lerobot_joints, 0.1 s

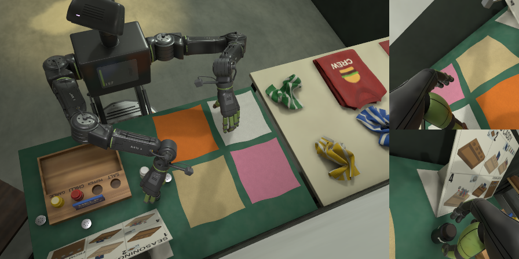R joints 101 -4 -104 58 72 -97 110, 596 -5 76, 1 -1 -100, 64 -77 1, 52, tips 15 14 124, 23 80 126, 6 80 125, -10 40 66, -22 39 60. L joints 102 76 -70 118 83 -89 42, 430 330 206, 0 0 -100, -100 0 0, 96, tips 15 12 123, 21 -106 124, 4 -106 125, -13 -107 122, -28 -104 102. Torso joints 284. Base. Camera 862 -83 1216, -37 26 -89, 37 92 11
{"right_j1.pos": 101.0, "right_j2.pos": -4.3, "right_j3.pos": -104.1, "right_j4.pos": 57.6, "right_j5.pos": 71.8, "right_j6.pos": -96.7, "right_j7.pos": 109.9, "right_grip.pos": 54, "right_thumb_x.pos": 15.0, "right_thumb_y.pos": 13.7, "right_thumb_z.pos": 124.4, "right_index_x.pos": 23.3, "right_index_y.pos": 80.4, "right_index_z.pos": 125.5, "right_middle_x.pos": 6.5, "right_middle_y.pos": 80.4, "right_middle_z.pos": 125.2, "right_ring_x.pos": -9.7, "right_ring_y.pos": 40.0, "right_ring_z.pos": 65.7, "right_little_x.pos": -21.5, "right_little_y.pos": 38.8, "right_little_z.pos": 59.8, "left_j1.pos": 101.8, "left_j2.pos": 75.5, "left_j3.pos": -69.8, "left_j4.pos": 118.1, "left_j5.pos": 82.5, "left_j6.pos": -89.2, "left_j7.pos": 41.5, "left_grip.pos": 100, "left_thumb_x.pos": 15.1, "left_thumb_y.pos": 12.0, "left_thumb_z.pos": 123.1, "left_index_x.pos": 21.1, "left_index_y.pos": -105.7, "left_index_z.pos": 124.2, "left_middle_x.pos": 4.0, "left_middle_y.pos": -106.2, "left_middle_z.pos": 125.3, "left_ring_x.pos": -12.5, "left_ring_y.pos": -106.9, "left_ring_z.pos": 121.6, "left_little_x.pos": -28.1, "left_little_y.pos": -104.4, "left_little_z.pos": 102.2, "t1.pos": 283.9, "forward.pos": 0.0, "left.pos": 0.0, "turn_left.pos": 0.0}

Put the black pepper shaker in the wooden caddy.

{"right_j1.pos": 99.8, "right_j2.pos": -4.0, "right_j3.pos": -102.9, "right_j4.pos": 57.8, "right_j5.pos": 70.5, "right_j6.pos": -97.0, "right_j7.pos": 109.9, "right_grip.pos": 54, "right_thumb_x.pos": 15.0, "right_thumb_y.pos": 13.4, "right_thumb_z.pos": 124.4, "right_index_x.pos": 23.3, "right_index_y.pos": 80.6, "right_index_z.pos": 125.5, "right_middle_x.pos": 6.5, "right_middle_y.pos": 80.5, "right_middle_z.pos": 125.2, "right_ring_x.pos": -9.8, "right_ring_y.pos": 40.0, "right_ring_z.pos": 65.5, "right_little_x.pos": -21.4, "right_little_y.pos": 38.8, "right_little_z.pos": 59.8, "left_j1.pos": 101.7, "left_j2.pos": 75.5, "left_j3.pos": -69.8, "left_j4.pos": 118.1, "left_j5.pos": 82.5, "left_j6.pos": -89.2, "left_j7.pos": 41.5, "left_grip.pos": 100, "left_thumb_x.pos": 15.1, "left_thumb_y.pos": 12.0, "left_thumb_z.pos": 123.1, "left_index_x.pos": 21.1, "left_index_y.pos": -105.7, "left_index_z.pos": 124.2, "left_middle_x.pos": 4.0, "left_middle_y.pos": -106.2, "left_middle_z.pos": 125.3, "left_ring_x.pos": -12.5, "left_ring_y.pos": -106.9, "left_ring_z.pos": 121.6, "left_little_x.pos": -28.1, "left_little_y.pos": -104.4, "left_little_z.pos": 102.2, "t1.pos": 284.2, "forward.pos": 0.0, "left.pos": 0.0, "turn_left.pos": 0.0}
